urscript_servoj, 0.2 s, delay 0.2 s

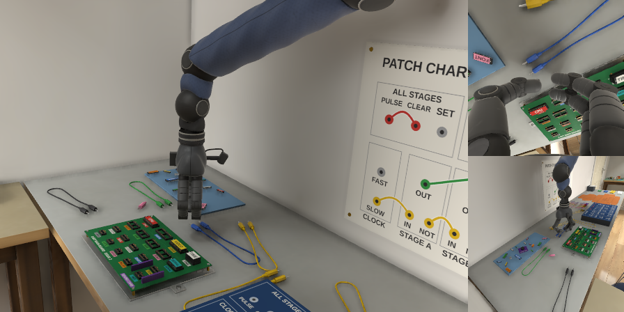R joints 84 57 -113 115 -66 -15 -50, 598 -354 53, -1 0 -100, -97 -26 1, 14, tips 0 -19 158, 15 17 160, -15 17 160. Torso joints 839. Camera -346 -635 507, 94 18 -30, 20 -98 4
servoj([1.4590, 0.9912, -1.9688, 2.0017, -1.1455, -0.2534, -0.8646])
rq_move(232)
set_thumb([0.000, -0.019, 0.158])
set_index([0.015, 0.017, 0.160])
set_middle([-0.015, 0.017, 0.160])
set_torso([0.839])

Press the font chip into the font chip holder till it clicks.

servoj([1.5020, 0.8955, -2.0112, 1.8393, -1.1030, -0.1761, -1.6404])
set_index([0.015, 0.017, 0.159])
